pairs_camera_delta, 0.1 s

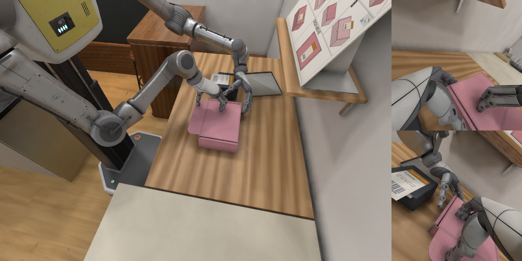R 63 -117 790, 1 59 81, 99 13 -11, 84, tips 10 1 134, 25 101 135, 6 100 135, -11 102 131. L 168 -125 816, -59 80 9, -77 -60 21, 104, tips 9 10 133, 25 -112 135, 6 -112 135, -11 -113 131. Base. Camera 1478, -3 -58 -81

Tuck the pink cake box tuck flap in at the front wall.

R: position x=+1 y=+6 z=+9 rotation rx=-0.8 ry=+5.6 rz=-4.0 grip=+1 thumb thumb_x=+0 thumb_y=+0 thumb_z=+0 index index_x=+0 index_y=-1 index_z=-1 middle middle_x=+0 middle_y=+2 middle_z=+0 ring ring_x=+0 ring_y=+0 ring_z=+0 | L: position x=-2 y=+0 z=-1 rotation rx=-0.1 ry=+0.0 rz=+0.0 thumb thumb_x=+0 thumb_y=+0 thumb_z=+0 index index_x=+0 index_y=+0 index_z=+0 middle middle_x=+0 middle_y=+0 middle_z=+0 ring ring_x=+0 ring_y=+0 ring_z=+0 | base forward=+0 left=+0 turn_left=+0.0
